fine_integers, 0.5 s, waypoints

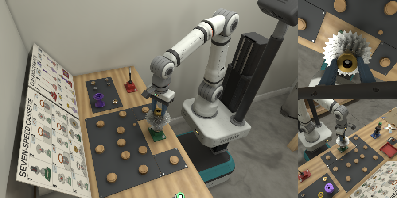R 448 143 156, 0 0 -100, 53 -85 0, 38. Camera 721 701 762, -28 -70 -66, -94 35 3
44825,14288,15561,30185,8699,-40,3784

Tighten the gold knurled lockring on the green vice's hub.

44933,14342,15446,29837,9841,-35,4957
